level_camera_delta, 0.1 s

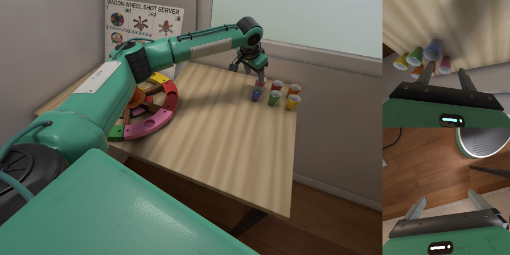R 548 350 -81, 0 100 0, -85 0 52, 110. L 260 423 625, 40 89 21, -50 2 87, 64. Base. Head 32 50. Camera 1318, 0 77 64, 100 0 0

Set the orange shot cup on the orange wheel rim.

R500500500500500500500 L560498493504501495500 B500500500
